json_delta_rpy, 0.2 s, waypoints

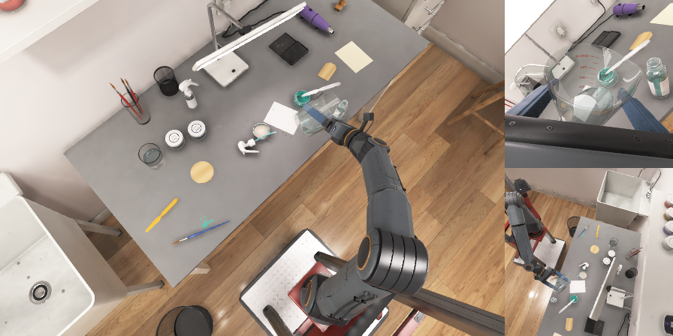R 556 -438 913, 87 -20 -45, -47 -59 -66, 120. Camera 322 107 1906, 24 -22 -95, -69 -72 -1

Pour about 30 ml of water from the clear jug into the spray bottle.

{"arm": {"position": {"x": -0.8, "y": -2.5, "z": -5.4}, "rotation": {"roll": 3.6, "pitch": -2.0, "yaw": -0.1}, "grip": 0.89}}
